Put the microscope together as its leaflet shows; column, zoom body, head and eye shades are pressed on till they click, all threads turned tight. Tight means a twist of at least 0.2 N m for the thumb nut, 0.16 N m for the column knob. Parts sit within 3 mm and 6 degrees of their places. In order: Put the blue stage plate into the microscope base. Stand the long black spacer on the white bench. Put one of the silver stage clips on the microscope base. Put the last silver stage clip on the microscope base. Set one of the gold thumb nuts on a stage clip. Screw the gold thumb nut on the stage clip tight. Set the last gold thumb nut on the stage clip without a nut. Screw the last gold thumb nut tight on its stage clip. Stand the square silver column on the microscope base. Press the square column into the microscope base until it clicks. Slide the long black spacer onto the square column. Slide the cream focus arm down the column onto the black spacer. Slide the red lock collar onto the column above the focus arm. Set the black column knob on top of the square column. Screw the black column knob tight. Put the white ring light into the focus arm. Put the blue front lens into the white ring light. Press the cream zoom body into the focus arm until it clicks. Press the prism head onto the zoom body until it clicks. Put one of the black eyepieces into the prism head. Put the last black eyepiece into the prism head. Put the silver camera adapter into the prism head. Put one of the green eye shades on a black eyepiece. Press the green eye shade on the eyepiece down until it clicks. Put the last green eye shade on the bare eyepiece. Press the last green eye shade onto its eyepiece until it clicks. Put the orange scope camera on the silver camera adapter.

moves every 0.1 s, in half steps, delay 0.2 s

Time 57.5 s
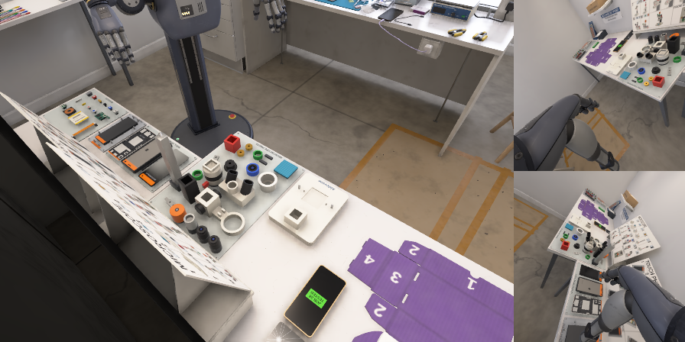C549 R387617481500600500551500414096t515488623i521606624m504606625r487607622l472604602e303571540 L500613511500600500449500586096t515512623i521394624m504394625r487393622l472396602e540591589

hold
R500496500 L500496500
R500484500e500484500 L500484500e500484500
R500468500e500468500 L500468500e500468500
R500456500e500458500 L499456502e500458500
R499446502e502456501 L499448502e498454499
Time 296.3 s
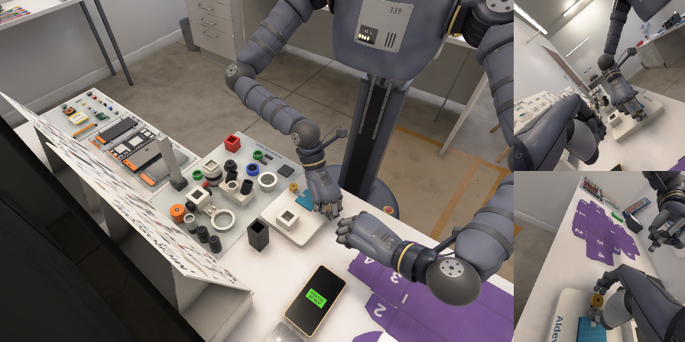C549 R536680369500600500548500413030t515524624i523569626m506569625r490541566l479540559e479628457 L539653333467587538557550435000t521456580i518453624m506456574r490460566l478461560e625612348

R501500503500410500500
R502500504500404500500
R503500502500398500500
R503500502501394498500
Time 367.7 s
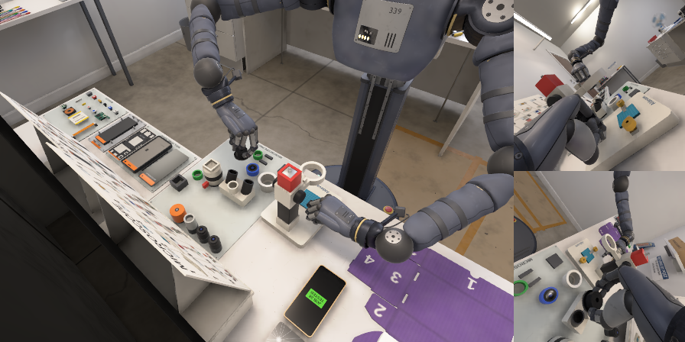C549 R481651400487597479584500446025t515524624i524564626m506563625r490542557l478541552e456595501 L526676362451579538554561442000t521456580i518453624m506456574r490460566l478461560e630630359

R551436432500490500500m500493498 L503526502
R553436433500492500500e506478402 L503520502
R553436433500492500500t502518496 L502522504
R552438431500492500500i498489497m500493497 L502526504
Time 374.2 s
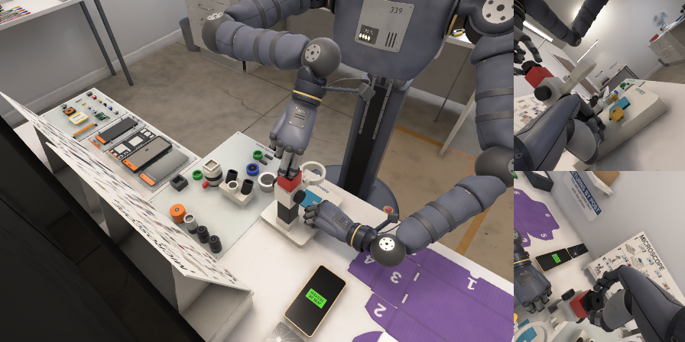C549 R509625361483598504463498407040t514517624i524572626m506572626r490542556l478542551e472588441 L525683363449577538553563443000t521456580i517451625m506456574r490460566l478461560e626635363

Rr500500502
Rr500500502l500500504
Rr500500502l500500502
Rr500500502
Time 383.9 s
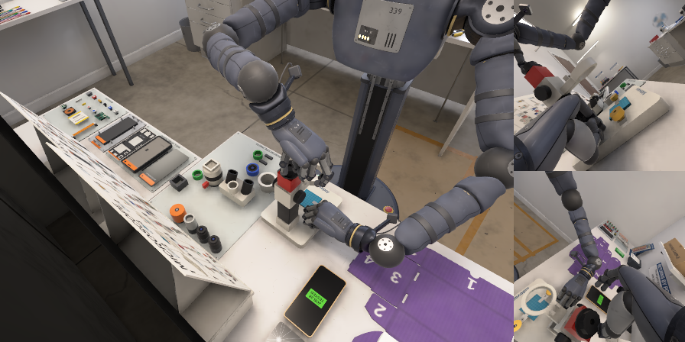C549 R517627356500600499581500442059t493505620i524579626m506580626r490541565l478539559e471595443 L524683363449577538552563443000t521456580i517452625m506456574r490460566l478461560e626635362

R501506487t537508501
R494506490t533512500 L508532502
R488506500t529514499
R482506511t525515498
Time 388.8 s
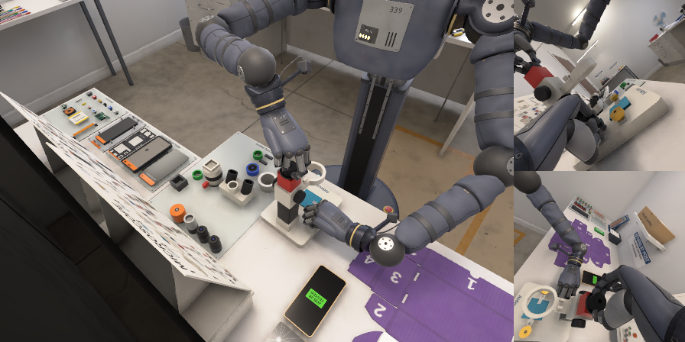C549 R510627362501600500551500414023t507524624i524560625m507565625r490543556l478542551e465594454 L524683363449577538552563443000t521456580i519452625m506456574r490460566l478461560e626635362

Rt500497500i500503500m500504500
Rt501496500i500508500m500506500r500499501l500499501 Li500511495
Rt505496500i500510500m499505500r500499504
Rt506500500i499509500m499503500l501498505
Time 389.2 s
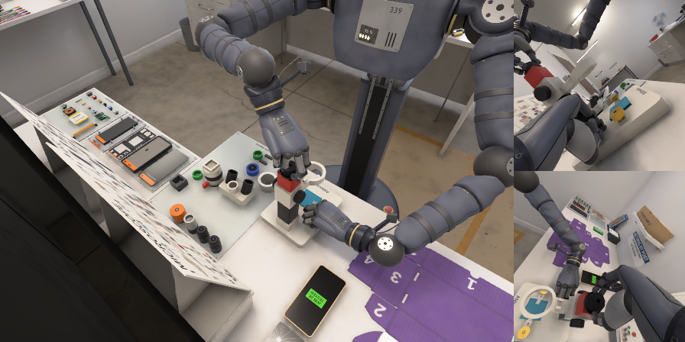C549 R509627361500600500550499413031t507520624i525564625m507569625r490543556l478542551e465594453 L524683363449577538552563443000t521456580i519453624m506456574r490460566l478461560e626635362

Rt506502500i499504500r500499507l501499504 Li495509496
Li495509495
Rr500499505l501499503
Rt501501500r500500502 Li499510495
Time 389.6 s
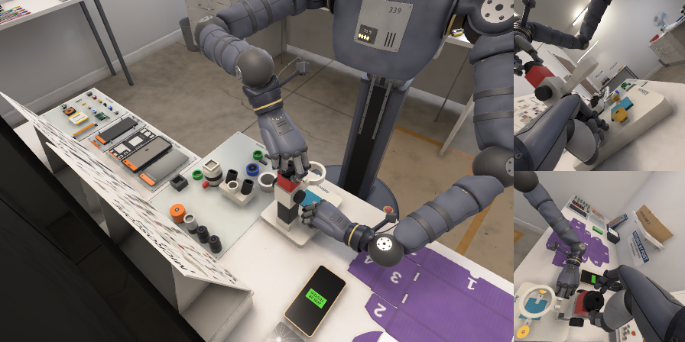C549 R509627361500600500550499413039t513519624i524573625m506573625r490541562l478540555e465594454 L524682363449577538553563443000t521457580i522454624m506456574r490460566l478461560e625635362

Rt501501500l500499502 L502532501i501511495
Rt502501500l500500502 Li501510496
Rt501501500
hold
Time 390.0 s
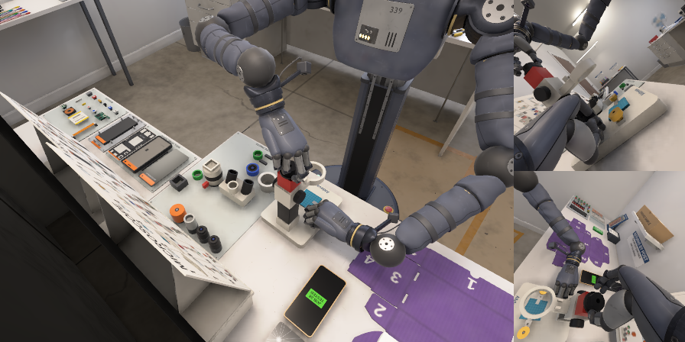C549 R509627361500600500550499413038t514520624i524573625m506573625r490541566l479538558e465594453 L525683363449577538552563443000t521456580i517451625m506456574r490460566l478461560e626635363

Li501512495
R496506500
hold
Li502512495
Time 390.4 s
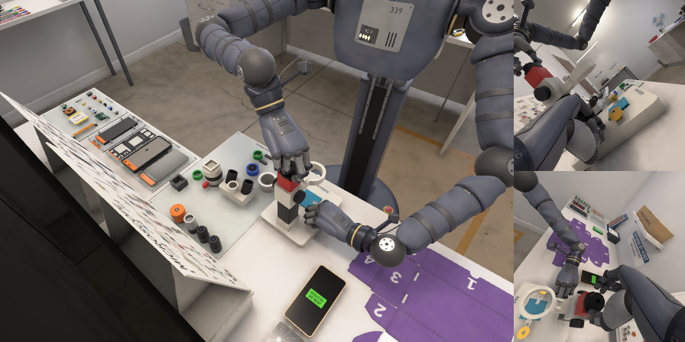C549 R510627361500600500550500413038t515520624i524573625m506573625r490541566l479539559e465594453 L525683363449577538552563443000t521456580i517450625m506456574r490460566l478461560e626635363

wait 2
R497504498502462501500
R496504500502424501500
R497504498500406500500 Li502512495
R498506499500408500500t500503500i500497500m500497500
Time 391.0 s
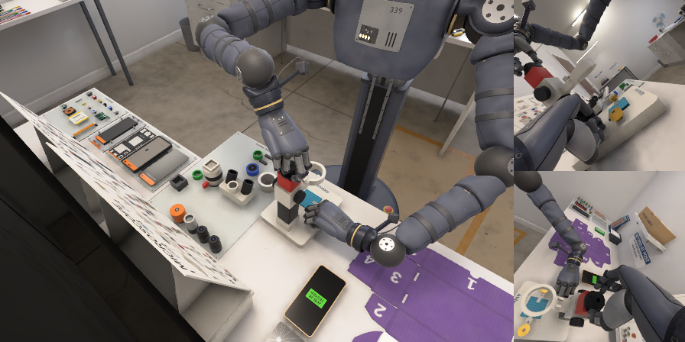C549 R509627361500600500558500418037t515521624i524573625m506573625r490541566l479539559e465594453 L525683363449577538552563443000t521456580i517451625m506456574r490460566l478461560e626635362

R499504497499438497500t500505500i500496500m500495500
R499504497499474497500i500496500m500495500
Rt500499500i500496500m500495500 Li502513495
Ri500496500m500495500
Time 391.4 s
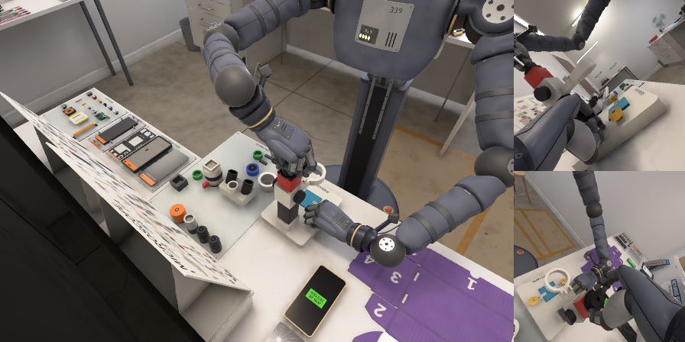C549 R509627361500600500594500465033t515522624i524571625m506570625r490541566l479539559e472595443 L525683363449577539552563443000t521456580i517450625m506456574r490460566l478461560e626635363

Ri500496500m500500499 Li503515494
Ri500496500m500500499
Ri500495500
R496504500t500507499i499498499m500497499
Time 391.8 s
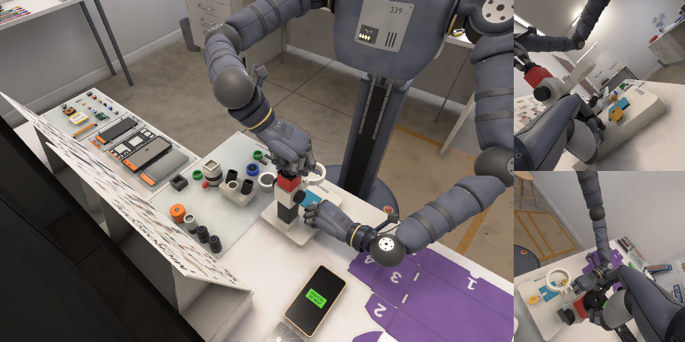C549 R509627361501600500595499467030t515521624i524566625m506567626r490541566l479539559e472595442 L525683363449577538552563443000t521456580i517452625m506456574r490460566l478461560e626635363

Rt502522495i498491497m499490497r500500498l500501498 Li503512495
Rt503534488i497484494m499484494r500500497l501500497
Rt504536485i497479492m499484493l501500497
Rt504531489i498480493m500486495r500500497l501501497
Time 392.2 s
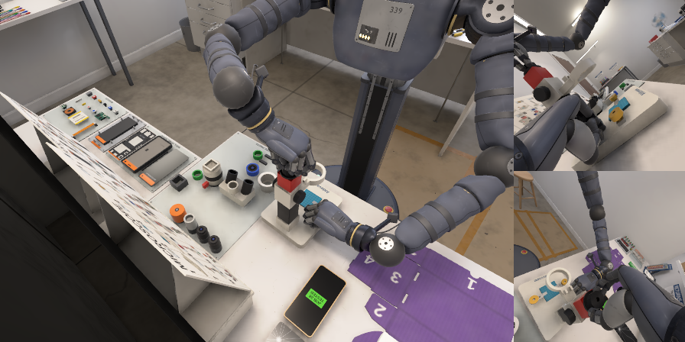C549 R509627361501600500594499467026t515524624i524566625m506565624r490541565l479539559e472595443 L525683363449577538552563443000t521456580i517453624m506456574r490460566l478461560e626635363

Rt503525492i498482494m500489496r500500497l500500498
Rl500500498
Rt503529490i497481494m499487495r500500497l500500498 Li502511496
Rt504533487i497479493m499486494l500501498
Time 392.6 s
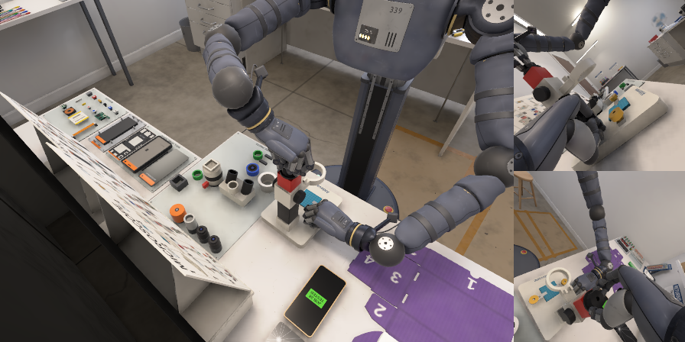C549 R509627361501600500594499467024t515526624i524566626m506563624r490541561l479540555e472595443 L525683363449577538552563442000t521456580i517453624m506456574r490460566l478461560e626635362

R498504499502504501500t503527491i497482494m500489495r500501497l500501498
R498506499502538501500t503526491m500490496
R497506498502576501500i497483494l500501499e470496543
R497504498500566500500t506530489i497482493m500488495r499501499l500501499
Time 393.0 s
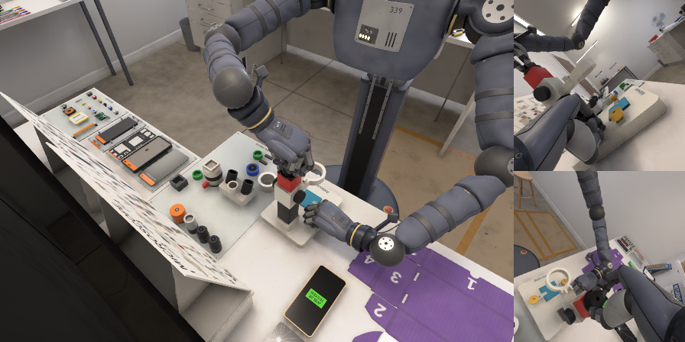C549 R509627361501600500594499466024t515526624i524566626m505563624r491541558l479540553e472595443 L525683363449577538552563443000t521456580i517452625m506456574r490460566l478461560e626635362

R498504496498530499500t511533487i497481492m500485493
Rt514536486i496479492m499482492r499501499l500501499
Rt516536485r500501499
Rt514532488i496483493m499485493
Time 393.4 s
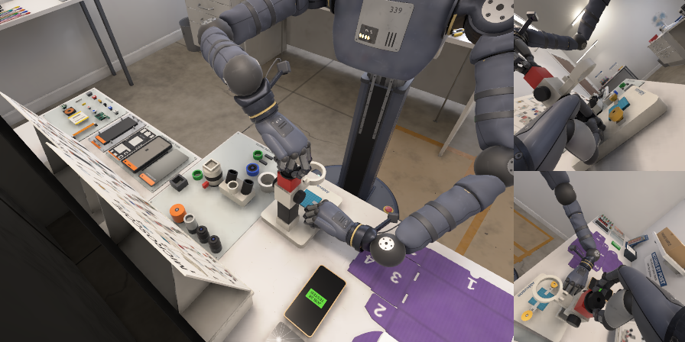C549 R509627361501600500575499434023t507526623i525564625m507564625r490542557l478541551e467595450 L525683363449577538552563443000t521456580i517452625m506456574r490460566l478461560e626635363

Rt506514497i498493498m501494498 Li503513494
Rt500499500i500501500m501500500r500499501
Rt500498500i500502500m500502500l500499501
Rt500497500i500504500m500503500 Li503514494
Rt500497500i500504500m500504500
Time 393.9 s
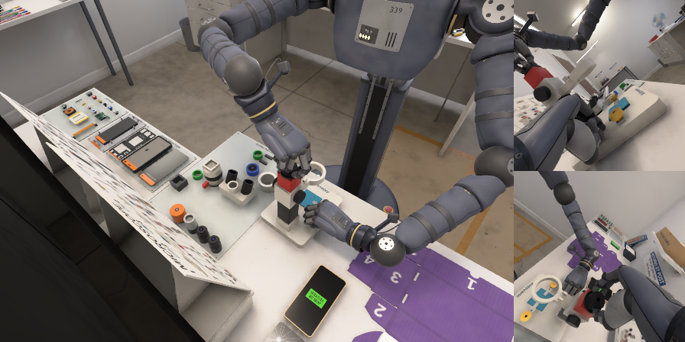C549 R509627361501600500574499433025t507525623i525564625m507565625r490542556l478542551e467595450 L525683363449577538552563443000t521456580i517451625m506456574r490460566l478461560e626635363

Rt503495500i500507500m500506500r500499502l500500501
Rt506497501i499505500r500497503l501497503 Li503515494
Rt506499501r500499506l501498505
Rt505501501i499501500r500500504l501499503
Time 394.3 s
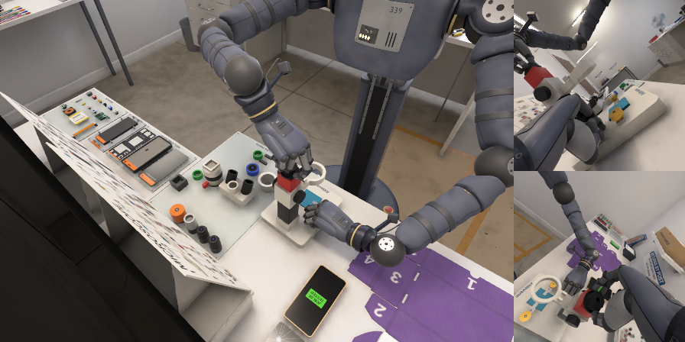C549 R509627361501600500574499433035t508520623i525571625m507571625r490541558l478541552e467594450 L525683363449577538552563443000t521456580i517451625m506456574r490460566l478461560e626635363

Rr500500503l501500502
Rr500500502l500500502 Li503513494
Rr500500502l500500502
Rt501500500r500500502
Rr500500502l501500502
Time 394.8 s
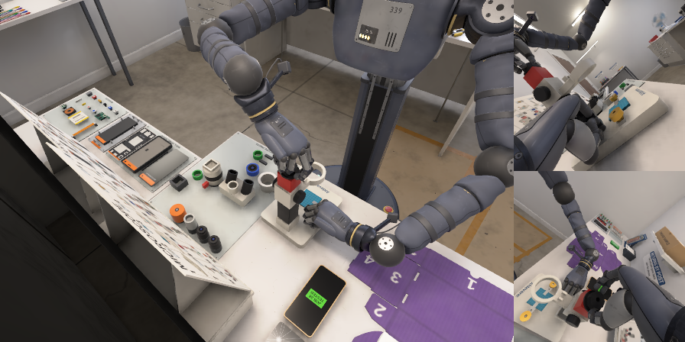C549 R509627361500600500574499433037t514521625i524573625m507572625r490540563l479539557e467594450 L525683363449577538552563443000t521456580i517453624m506456574r490460566l478461560e626635362

R497504498t501498500i500502500m499503501 L502530501i503515494
R496484502502502501500t500490500i500511500m499511501 L502510501
R494458510t500484500i500517500m500517500 L503482499
R484458544500500500500t500486500 L506452485499500495500
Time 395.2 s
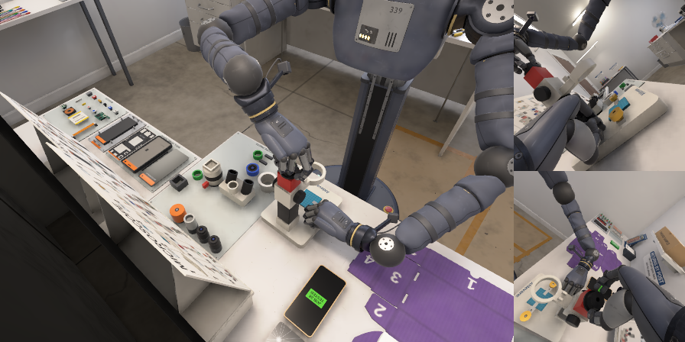C549 R509627361500600500574500433039t515519625i524574626m506574625r490540566l479539559e467594450 L525683363449577538552563443000t521456580i517452625m506456574r490460566l478461560e626635362

R477476584 L510430467499502495500i502509496
R469496609m500502500 L513426450495506493500i499498501e480450463
R466510614 L514432441496510491500i499496502e466446464
R466536603 L514438429497510489500
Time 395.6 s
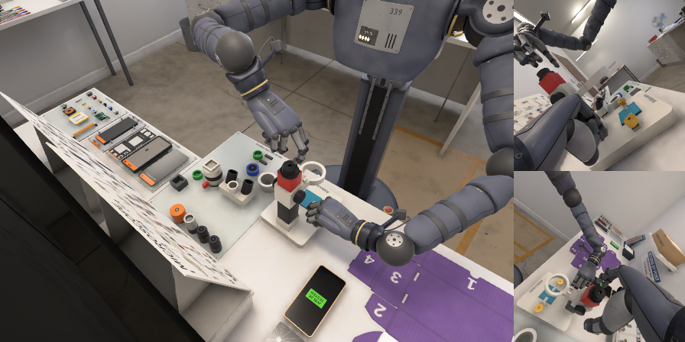C549 R505620372500600500574500433070t515504625i524590626m507590625r490540566l479539559e462592458 L526672358453580538554560441000t521457581i519460622m506456574r490460566l478461560e629631359

R472562588 L515442427496510486500i500498501
R481586565 L516444426496510486500i500498501
R488604544e504536544 L518446429497510489500
R494614522e508538521 L514462444497506494500i499498501
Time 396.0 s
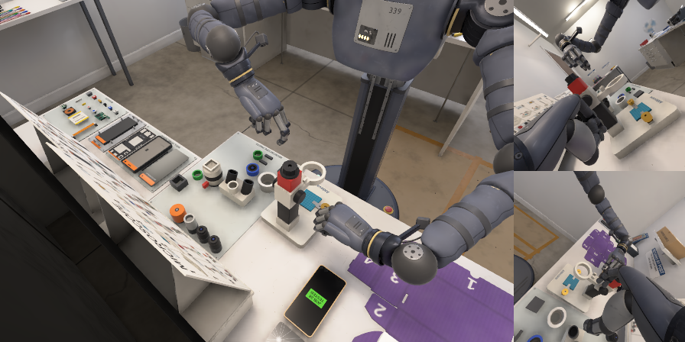C549 R497629392500600500574500432071t515504625i524590626m506590625r490540566l479539559e456596480 L530659343463584539555554436000t521457580i518456623m506456574r490460566l478461560e624620352

R499616509e512544503 L511484458498504496500i499498501
R502618501e515548495 L509498477499502497500
R502618501e517548491
R502606504
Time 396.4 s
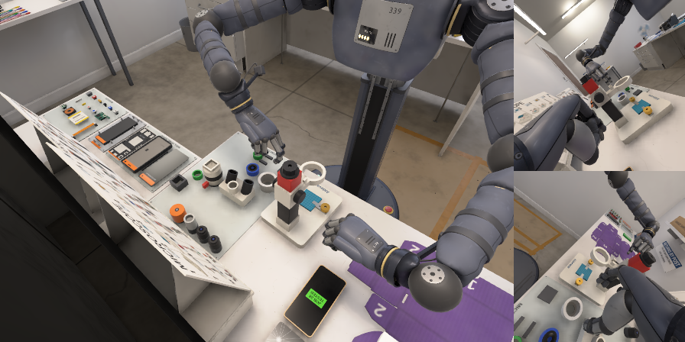C549 R496652396501600500574500433071t515504625i524590626m506590625r490540566l479539559e457604488 L533652331468586539554550433000t521456580i517453624m506456574r490460566l478461560e615611349

R502590504
R502558501
R502524501
hold
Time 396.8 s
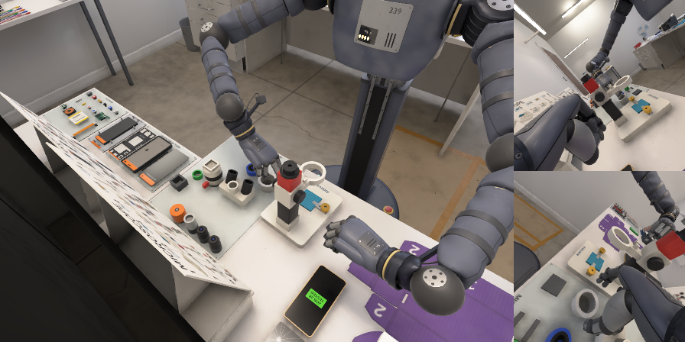C549 R496673397501600501574500433071t515504625i524590626m506590625r490540566l479539559e461612489 L533652331469587539554550433000t521456580i517452624m506456574r490460566l478461560e614610349

hold
hold
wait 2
R505498503
R507496504
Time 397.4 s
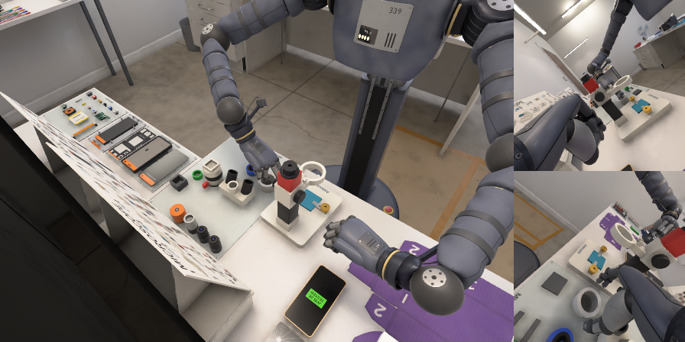C549 R496674396500600500574500433071t515504625i524590626m506590625r490540566l479539559e461614488 L533652331469587539554550433000t521456580i517452624m506456574r490460566l478461560e614611349

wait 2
R501502503
hold
R502506504
R502516504
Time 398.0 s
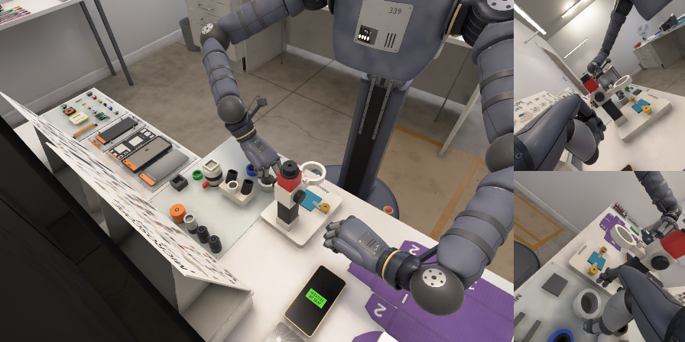C549 R496674397500600500574500433071t515504625i524590626m506590625r490540566l479539559e461613489 L533653331469587539554550433000t521456580i517452624m506456574r490460566l478461560e614611349

R502528504t500504500i500496500m500495500
R503530502
R503526502t500504500i500495500m500495500
R501514503t500504500i500495500m500495500
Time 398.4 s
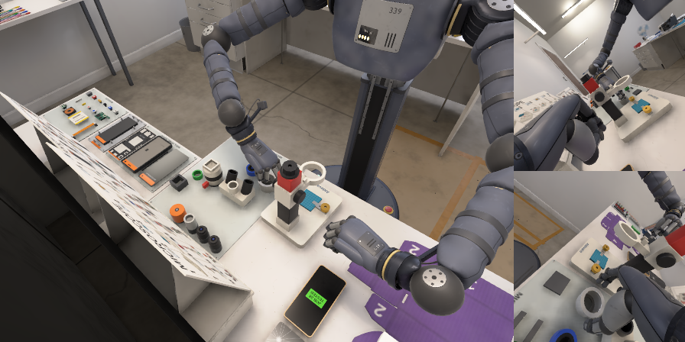C549 R497677397500600500574500433067t515505625i524588626m506587625r490540566l479539559e462615489 L533652331469587539554550433000t521456580i517452624m506456574r490460566l478461560e614611349

Ri500495500m500495500
Rt500503500i500495500m500495500
Rt500504500i500495500m500495500
Rt500499500i500495500m500499500
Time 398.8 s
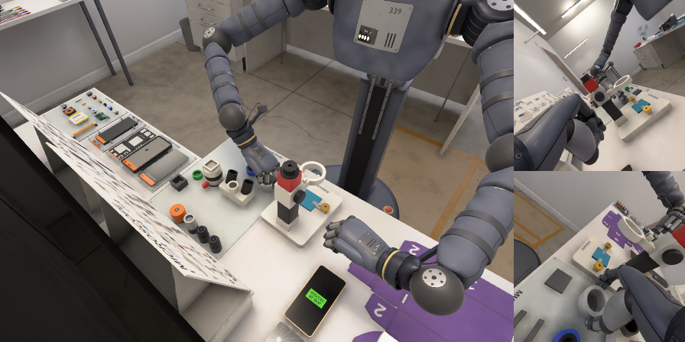C549 R496680397500600500574500433057t515510625i524582625m506581625r490540566l479539559e462616489 L533652331469587539554550433000t521456580i517452624m506456574r490460566l478461560e614611349

Rt500501500i499499500m500499500
Rt500508499i499497499m500497499r500501499l500500499
Rt501516498i499495499m500493498r500500497l500500497
Rt501519498i499492499m500492498
Rt501517498m500492498r500500497l501500497
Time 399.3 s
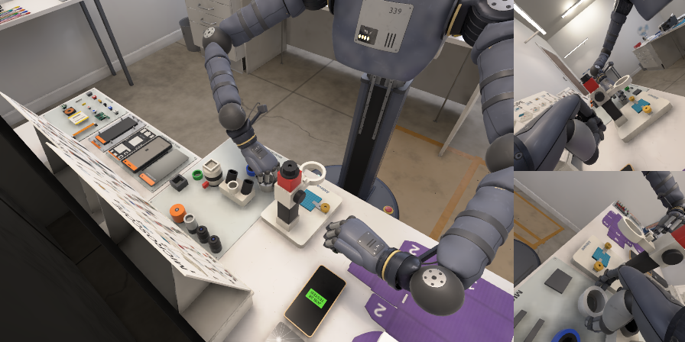C549 R496680397500600500574500433055t515510625i524579625m506579625r490540566l479539559e462616489 L533653331469587539554550433000t521456580i517452624m506456574r490460566l478461560e614611349

R503492502t501518498i499490499m500490498r500500497l501501497
R503464502r500500497
R502434501r500500497l500500498
R505408499r500500497l500500498e484464491
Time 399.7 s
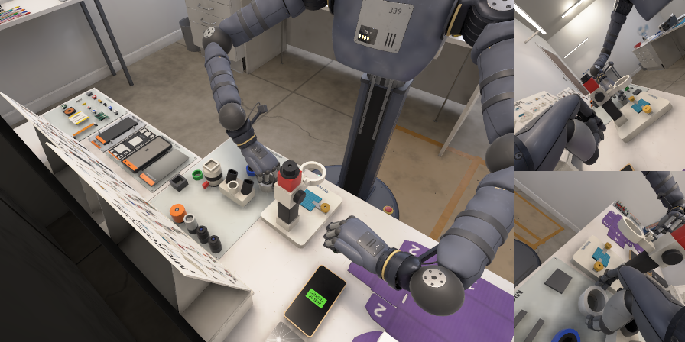C549 R497679397500600500574500433052t515511624i524579625m506579625r490540562l479539555e462616489 L533653331469587539554550433000t521456580i517452624m506456574r490460566l478461560e614611349

R512396495e484460484
R523396488500502500500e488466472
R534402481t500519498r499501499l500501499e492470458
R549410471500502500500
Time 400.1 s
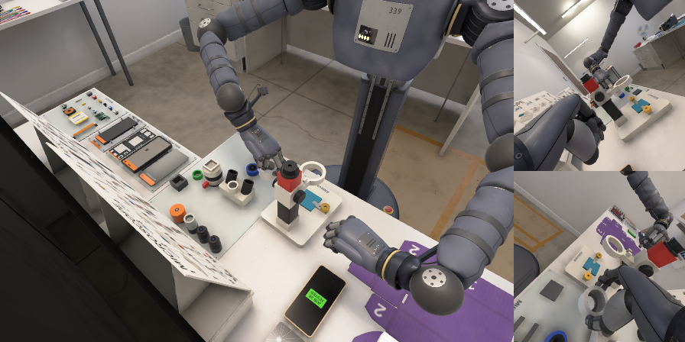C549 R498662396500600500574500433052t515511624i524578625m506578625r491540558l479540553e459609489 L533653331469587539554550433000t521456580i517452624m506456574r490460566l478461560e614611349

R562420462500502500500
R573434455t501519498i500491499r500501499l500501499
R579450449500502500500
R583470449
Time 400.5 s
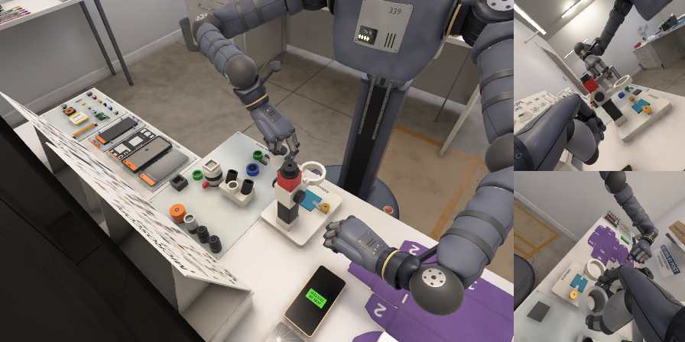C549 R507642391500600500573500431052t514511624i524578625m506579625r490541558l479541552e458603479 L533653331469587539554550433000t521456580i517452624m506456574r490460566l478461560e614611349

R575492456r500501499
R546522473
R517538491
R503530502e504508498
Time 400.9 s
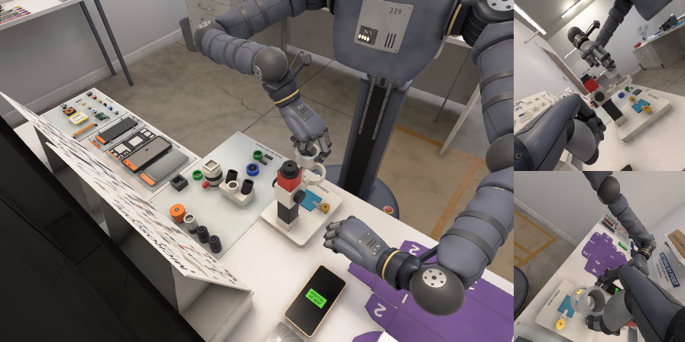C549 R524635380500600500572500431052t515511624i524578625m507579625r490541557l478541551e463601462 L533653330469587539554550433000t521456580i517452624m506456574r490460566l478461560e614611349

Re501500498
R501500503
hold
hold
